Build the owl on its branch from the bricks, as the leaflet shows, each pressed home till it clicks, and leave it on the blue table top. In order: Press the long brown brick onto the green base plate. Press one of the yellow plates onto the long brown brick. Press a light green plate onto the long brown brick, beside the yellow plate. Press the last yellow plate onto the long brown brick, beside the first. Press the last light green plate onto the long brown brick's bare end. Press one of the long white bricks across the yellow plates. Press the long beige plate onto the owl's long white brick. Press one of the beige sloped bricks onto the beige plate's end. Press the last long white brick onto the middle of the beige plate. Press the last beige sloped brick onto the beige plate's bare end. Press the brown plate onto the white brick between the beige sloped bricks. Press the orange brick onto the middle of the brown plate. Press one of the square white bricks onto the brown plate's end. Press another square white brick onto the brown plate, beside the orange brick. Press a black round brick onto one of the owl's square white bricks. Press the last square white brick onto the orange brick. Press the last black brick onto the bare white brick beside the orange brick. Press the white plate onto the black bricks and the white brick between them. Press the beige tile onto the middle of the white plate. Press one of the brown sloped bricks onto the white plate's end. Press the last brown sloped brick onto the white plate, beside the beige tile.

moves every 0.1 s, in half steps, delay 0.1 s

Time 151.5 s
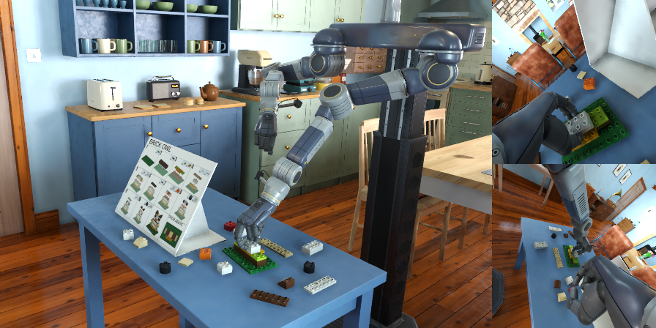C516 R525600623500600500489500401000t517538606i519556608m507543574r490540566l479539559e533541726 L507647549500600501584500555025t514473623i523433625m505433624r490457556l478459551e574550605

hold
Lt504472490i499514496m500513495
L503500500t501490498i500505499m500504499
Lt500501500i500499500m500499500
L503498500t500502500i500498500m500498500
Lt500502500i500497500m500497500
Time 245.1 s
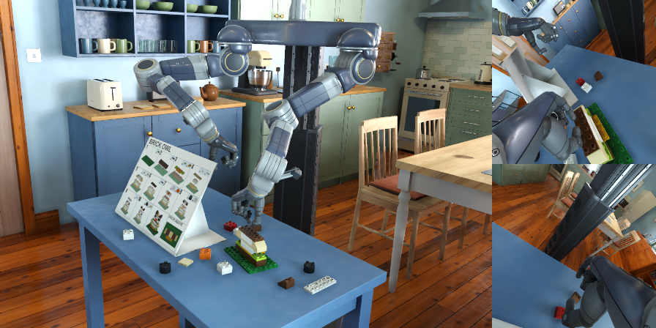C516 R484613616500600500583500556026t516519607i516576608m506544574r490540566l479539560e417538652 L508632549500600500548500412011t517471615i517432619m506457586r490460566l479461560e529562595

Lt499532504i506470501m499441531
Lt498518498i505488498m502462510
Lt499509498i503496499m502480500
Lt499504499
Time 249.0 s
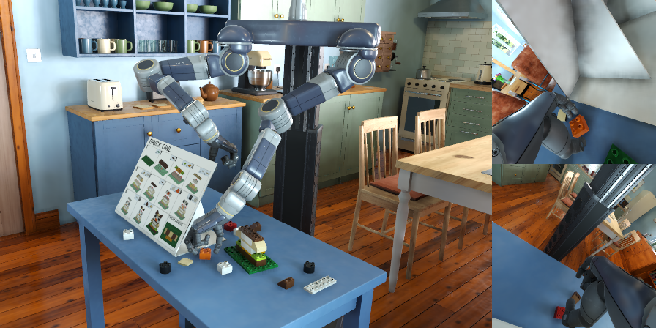C516 R484613615500600500583500556026t516519607i516576608m506544574r490540566l479539560e417538651 L475655549501600500600499500045t515483624i524423626m506423625r490460566l479461560e527563606

L503502501
hold
hold
hold
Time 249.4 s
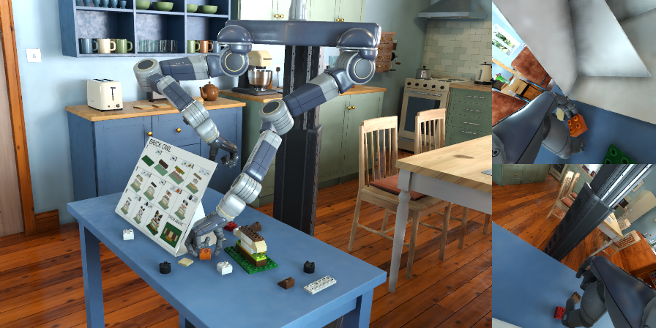C516 R484613616500600500583500556026t516519607i516576608m506544574r490540566l479539560e417538651 L475656549501600500600499500045t515483624i524423626m506423625r490460566l479461560e527564606

Lt500491500i500509500m500508500
Lt500488500i500512500m500512500
Lt500488500i500512500m500512500
Lt501500500m500505500
Lt501493498i499504498m500503498l500500499
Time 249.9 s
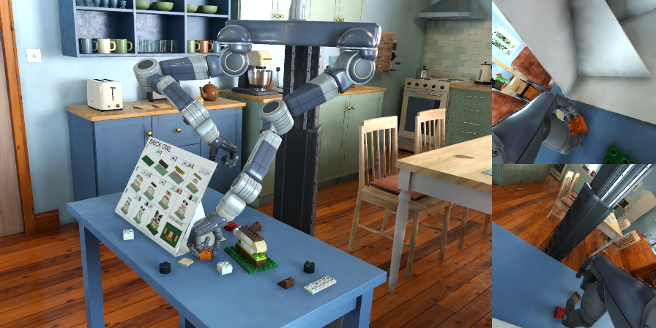C516 R484613616500600500583500556026t516519607i516576608m506544574r490540566l479539560e417538651 L475656549501600500600499500028t514476625i524433626m507432626r490460566l479461560e527564606

Lt503477493i498510496m499509496r500500498l500500498
Lt504463485i498516494m499514493r500500497l501500497
Lt504462484i498519494m499516493r500500497
L503486501500498500500t504462484i498520493m499517493r500500497l501499497
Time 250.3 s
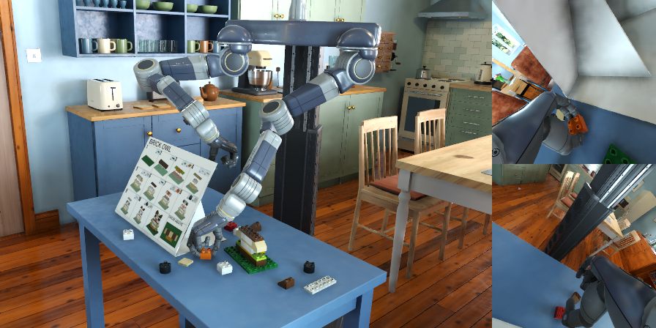C516 R484613615500600500583500556026t516519607i516576608m506544574r490540566l479539560e417538651 L475656549501600500600499500026t515474624i524434625m506433625r490460563l479461557e527564606

L503464501500494500500r500500497
L510442503500488500500r500500497l500500498
L522424502500480500500m499518492r500500497l500500498e475464552
L539416502500474500500e476458559
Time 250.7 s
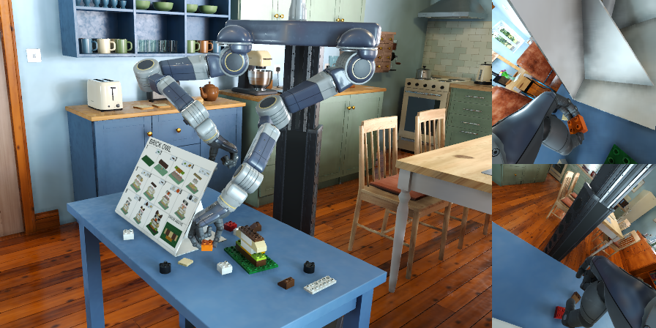C516 R484613615500600500583500556026t516519607i516576608m506544574r490540566l479539560e417538651 L477647549501600500600499507026t515474624i525434625m506433625r490460560l479460554e525561611

L561420502500470500500r500499498l500499498e480460559
L580434501502470499500
L592448501502470499500
L592466499500472500500r499499499l500499499e499488530
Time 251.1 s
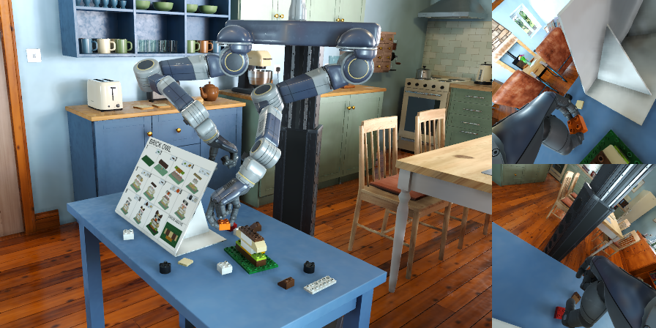C516 R484613616500600500583500556026t516519607i516576608m506544574r490540566l479539560e417538651 L490631549500600500596500529025t515474624i525434625m505433625r491459558l479459552e521553624

L584486500500476500500e500494517
L566504500502480499500
L545514500502486499500r500499499
L526516501500490500500
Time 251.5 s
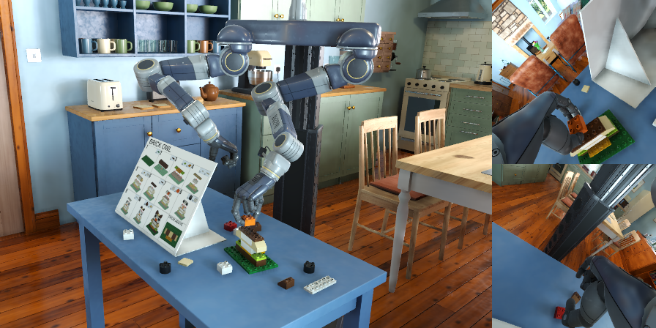C516 R484613616500600500583500556026t516519607i516576608m506544574r490540566l479539560e417538651 L506629549500600500589500545025t515474624i525434625m505433625r490459557l478459551e521552629

L513514501499494498500
hold
hold
hold
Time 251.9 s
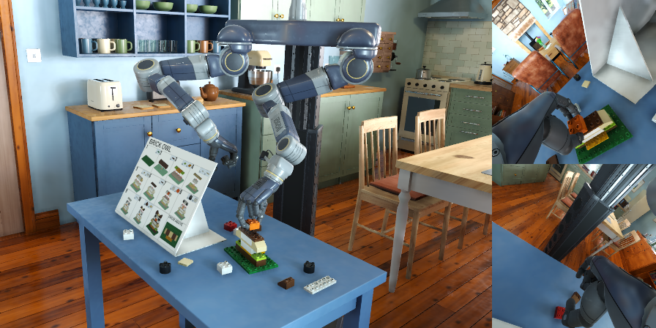C516 R484613616500600500583500556026t516519607i516576608m506544574r490540566l479539560e417538651 L508631549501600500588499548025t515474624i525434625m505433625r490458556l478458551e522554630

hold
hold
L503500501
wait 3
L500506500500498500500
L497514499500496500500
L499514498
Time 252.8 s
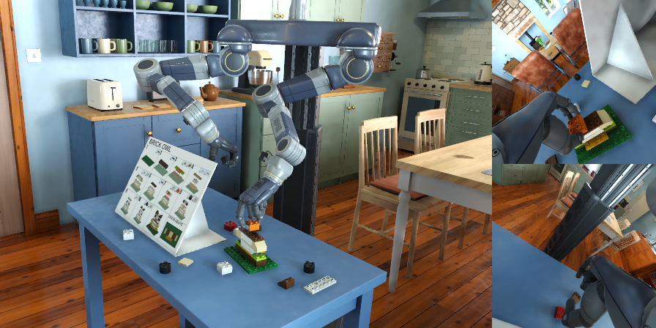C516 R484613616500600500583500556026t516519607i516576608m506544574r490540566l479539560e417538651 L508632549501600500587499549025t515474624i525434625m505433625r490458556l478458551e522554630

L500508500
L503506501
L503504501i496521492m500518492r500499499
hold
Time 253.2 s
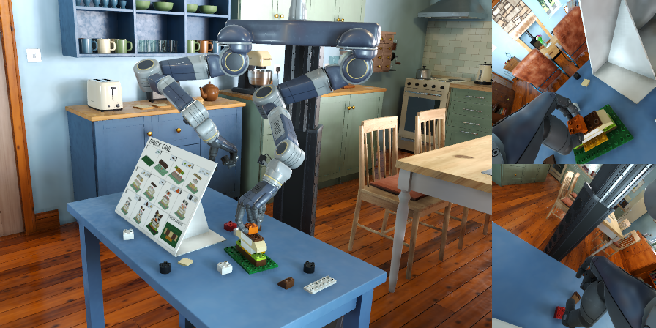C516 R484613616500600500583500556026t516519607i516576608m506544574r490540566l479539560e417538651 L508634549501600500587499550025t514473624i524434625m506433625r490458556l478458551e522555629

L503504501
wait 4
L505504502500502500500
L505506502
L505512502
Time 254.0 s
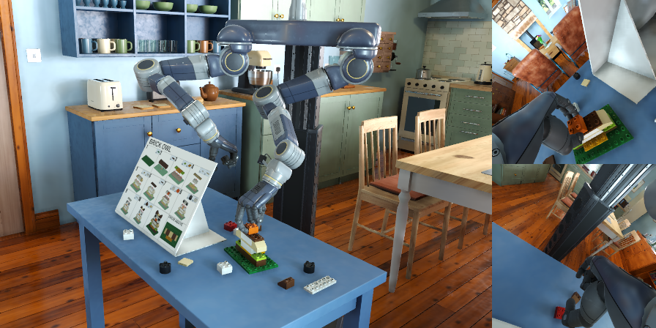C516 R484613616500600500583500556026t516519607i516576608m506544574r490540566l479539560e417538651 L508634549501600500587499549025t514473624i523433625m506433625r490457556l478458551e522555629

L503516503
L503518503
L503518503e500504494
L505520502
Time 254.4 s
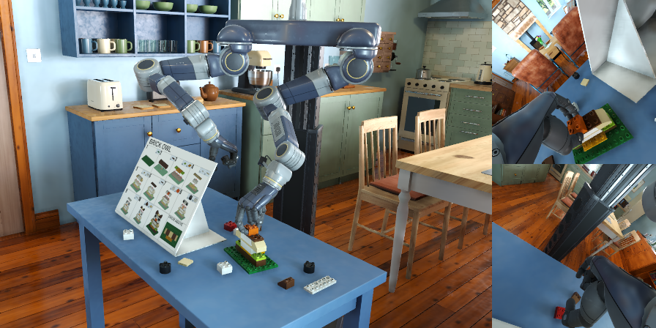C516 R484613616500600500583500556026t516519607i516576608m506544574r490540566l479539560e417538651 L508635549500600500587500549025t514474624i523434625m506433625r490457556l478458551e523556629

hold
hold
L505510502
L505502502
